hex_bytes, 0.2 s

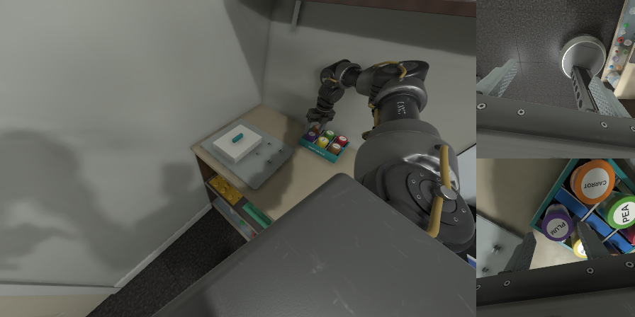R 387 537 639, 0 100 0, 100 0 9, 64. L -467 265 -87, 0 100 0, 83 0 56, 110. Base. Head -34 50. Camera 634, 0 77 64, 100 0 0

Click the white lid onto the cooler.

81265170D8018068D66B8800800800800800800000800800800800800
